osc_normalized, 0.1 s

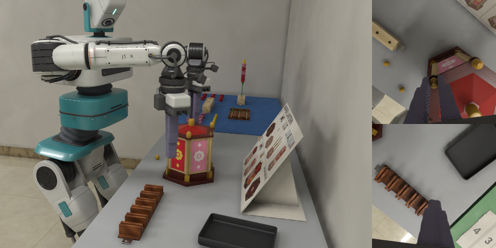R 529 -362 221, 0 0 -100, 70 -71 0, 0. L 439 68 194, 0 0 -100, 85 -53 0, 15. Base. Camera 869 -1168 559, -33 90 -28, 93 36 3

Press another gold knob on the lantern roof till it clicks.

[0.000, 0.000, 0.000, 0.000, 0.000, 0.000, 1.00, 0.000, 0.000, 0.000, 0.000, 0.000, 0.000, 1.00, 0.000, 0.000, 0.000]
